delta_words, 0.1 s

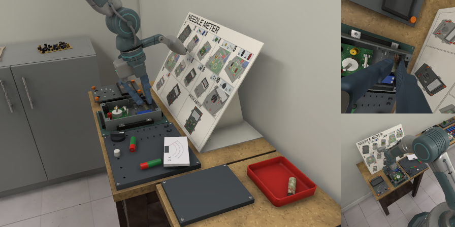R -87 401 781, 18 98 6, 92 -19 35, 13. Base. Camera 431, -1 50 86, 100 3 0

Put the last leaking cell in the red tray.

R right 2 down 18 away 2 tipaway 0 B500500500
